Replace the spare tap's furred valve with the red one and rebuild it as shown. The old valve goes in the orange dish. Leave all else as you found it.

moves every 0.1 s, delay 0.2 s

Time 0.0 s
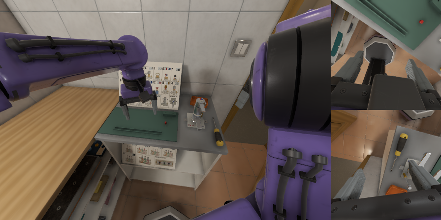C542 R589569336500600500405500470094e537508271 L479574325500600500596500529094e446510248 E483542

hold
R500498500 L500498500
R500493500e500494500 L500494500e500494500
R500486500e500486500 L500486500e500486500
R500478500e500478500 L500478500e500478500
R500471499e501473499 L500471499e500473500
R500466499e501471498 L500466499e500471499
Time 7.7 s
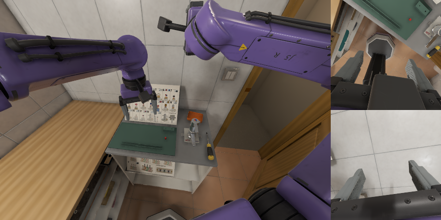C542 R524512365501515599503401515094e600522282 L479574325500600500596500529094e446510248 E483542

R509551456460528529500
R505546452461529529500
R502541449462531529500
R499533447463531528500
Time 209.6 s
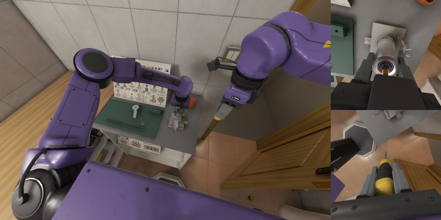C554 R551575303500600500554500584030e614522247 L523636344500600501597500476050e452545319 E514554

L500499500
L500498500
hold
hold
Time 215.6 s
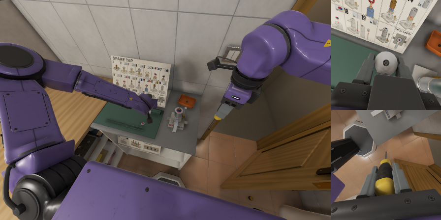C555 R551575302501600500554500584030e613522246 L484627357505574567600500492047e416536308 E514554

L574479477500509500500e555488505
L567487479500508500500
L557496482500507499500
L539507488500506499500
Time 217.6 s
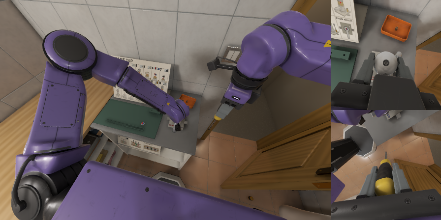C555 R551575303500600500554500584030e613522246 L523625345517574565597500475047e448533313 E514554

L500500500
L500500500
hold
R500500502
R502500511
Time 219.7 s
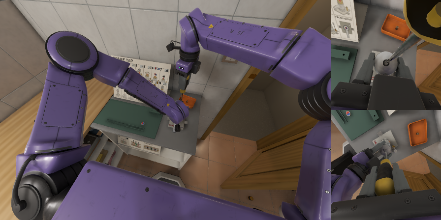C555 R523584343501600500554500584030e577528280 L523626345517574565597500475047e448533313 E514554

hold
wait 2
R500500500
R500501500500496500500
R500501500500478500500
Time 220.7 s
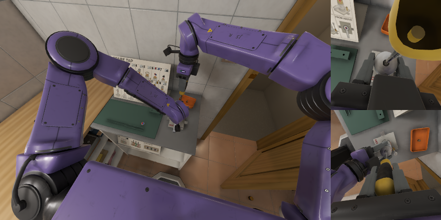C555 R522585343500600500522500597030e578529280 L523626345517574565597500475047e448533313 E514554

R501500499500428500500
R500500499500428500500
R500501499500432500500
R500505500500450500500
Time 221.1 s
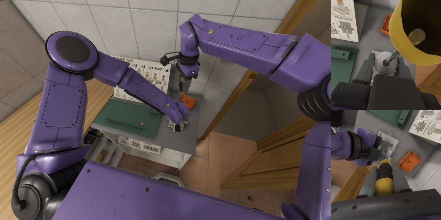C555 R523585343500600500456500590030e579530280 L523626345517574565597500475047e448533313 E514554

R500508500500475500500
R500508500500513500500
R500505500500546500500e498498499
R500504500499568500500
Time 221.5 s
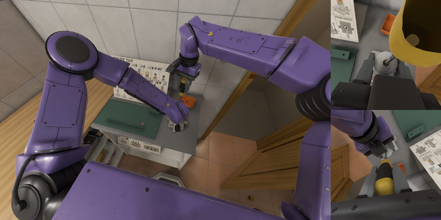C555 R523587343500600500419500559030e579531281 L523626345517574565597500475047e448533313 E514554

R499504501499578500500
R499504501499581500500
R499504501499583500500
R500504501500583500500
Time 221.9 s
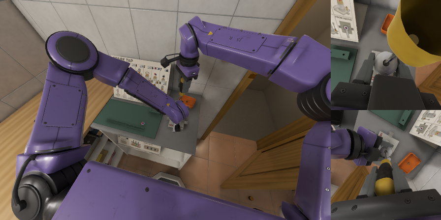C554 R523587343500600500472500596030e579530280 L523626345517574565597500475047e448533313 E514554

R500504501500583500500
R500504501500583500500
R500503501499583500500
R500503501499583500500e496496498
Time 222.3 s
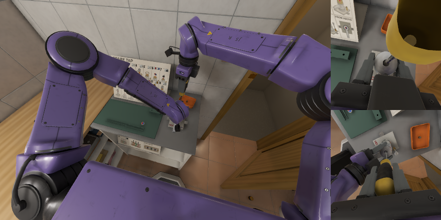C554 R522587343500600500557500582030e578530280 L523626345517574565597500475047e448533313 E514554

R500503501499582500500
R501503501500582499500
R501503501500582499500
R501503501500583499500
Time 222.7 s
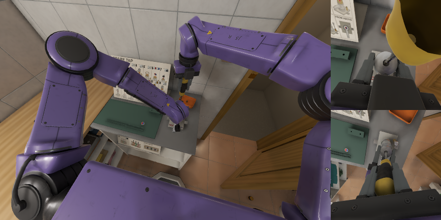C554 R522587344499600500600501508030e577529280 L523625345517574565597500475047e448533313 E514554

R501503501500583499500
R501503501500583500500
R501503501500583500500
R501503500500583499500
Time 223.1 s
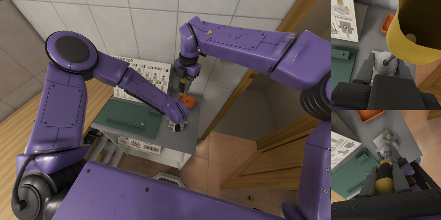C554 R523587344499600500569500427030e577528279 L523625345517574565597500475047e448533313 E514554

R501503500499583499500e495493496
R501503500499582499500
R501503500499578499500
R501503500500558499500
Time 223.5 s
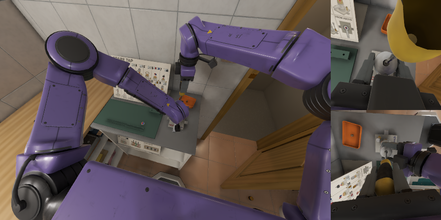C554 R523587344499600500476500403030e575526278 L523626345517574565597500475047e448533313 E514554

hold
R501503500500514499500
hold
hold
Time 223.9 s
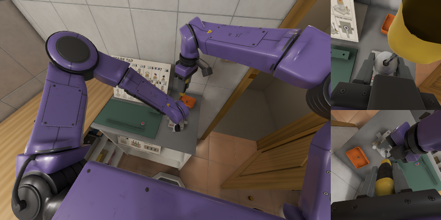C554 R523587343499600500433500426030e575525277 L523626345517574565597500475047e448533313 E514554

hold
R501499500
R501495500500496499500
R501494500500476499500
R501494501500452500500
R500497500500432500500
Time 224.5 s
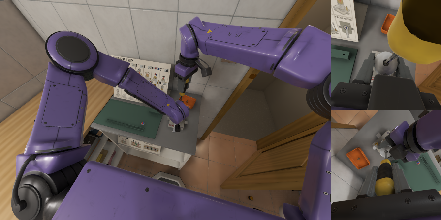C555 R523587343500600500433500426030e575524277 L523626345517574565597500475047e448533313 E514554

R500499501500423500500
R499500501501419500500
R499500501501419500500
R499499500501418500500
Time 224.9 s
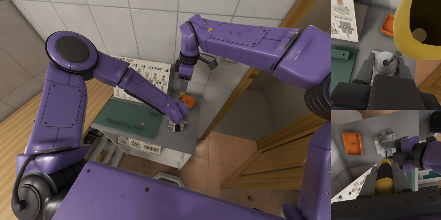C555 R523586343500600500485500401030e575526278 L523626345517574565597500475047e448533313 E514554

R499500500500419500500
R499500500500418500500
R499500500500419500500
R499499500501418500500e501501500
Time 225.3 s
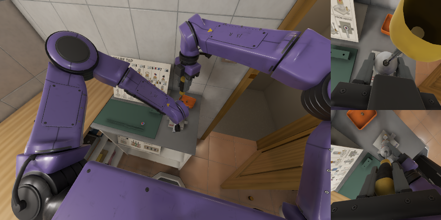C555 R523586344500600500568500426030e576527279 L523626345517574565597500475047e448533313 E514554

R499499499501419500500
R499500499500418500500
R500500499500419500500
R500500499500418500500
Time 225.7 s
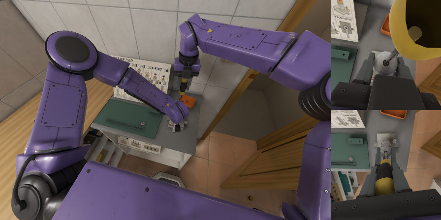C555 R522585344500600500600500506030e577528279 L523626345517574565597500475047e448533313 E514554

R500500499500418500500
R500499499500418500500
R500499499500419500500
R501500499500419500500
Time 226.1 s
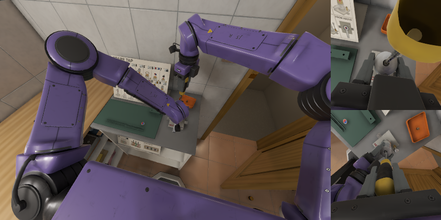C555 R522586343500600500558500581030e578529280 L523625345517574565597500475047e448533313 E514554

R501500499500419500500
R501500499500418500500
R500500499500422500500
R500504500500443500500
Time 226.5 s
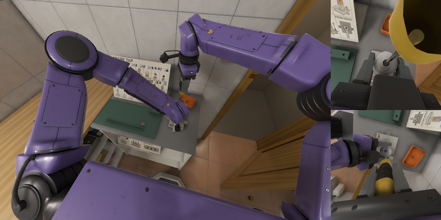C555 R523585343500600500464500593030e579530280 L523625345517574565597500475047e448533313 E514554

R500508500500471500500
R500508500500512500500
R500505500500545500500e499498499
R500504500500568500500
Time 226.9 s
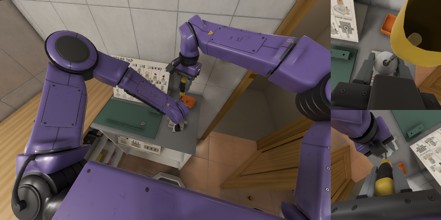C555 R523586343500600500418500558030e579531281 L523625345517574565597500475047e448533313 E514554

R499503500499578500500
R499503501499581500500
R499503501499582500500
R499503501499583500500
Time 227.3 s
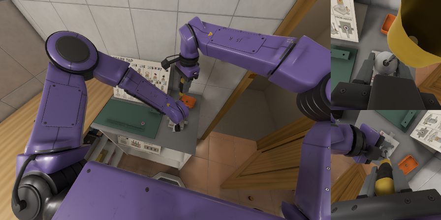C554 R523587343500600500472500596030e579530281 L523626345517574565597500475047e448533313 E514554

R500503501500583500500
R500503501500583500500
R500503501500582500500
R500503501500583500500e497496498
